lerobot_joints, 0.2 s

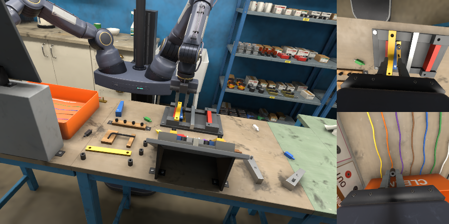R joints 36 48 23 65 -39 67 -96, 551 -452 47, 0 0 -100, -100 1 0, 14. L joints 12 19 0 116 -28 44 8, 390 298 78, 0 0 -100, 1 100 0, 27. Torso joints 581. Base. Camera 1128 301 487, -85 -6 -52, -13 99 10
{"right_j1.pos": 36.1, "right_j2.pos": 47.8, "right_j3.pos": 22.7, "right_j4.pos": 64.7, "right_j5.pos": -38.9, "right_j6.pos": 66.6, "right_j7.pos": -95.9, "right_grip.pos": 13, "left_j1.pos": 11.6, "left_j2.pos": 19.3, "left_j3.pos": -0.3, "left_j4.pos": 115.5, "left_j5.pos": -28.0, "left_j6.pos": 44.2, "left_j7.pos": 7.8, "left_grip.pos": 24, "t1.pos": 580.6, "forward.pos": 0.0, "left.pos": 0.0, "turn_left.pos": 0.0}

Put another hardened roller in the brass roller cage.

{"right_j1.pos": 35.2, "right_j2.pos": 44.8, "right_j3.pos": 23.4, "right_j4.pos": 63.5, "right_j5.pos": -37.5, "right_j6.pos": 70.9, "right_j7.pos": -96.8, "right_grip.pos": 0, "left_j1.pos": 16.6, "left_j2.pos": 17.2, "left_j3.pos": -0.8, "left_j4.pos": 111.9, "left_j5.pos": -25.5, "left_j6.pos": 47.5, "left_j7.pos": -0.9, "left_grip.pos": 24, "t1.pos": 580.6, "forward.pos": 0.2, "left.pos": 0.1, "turn_left.pos": 0.0}
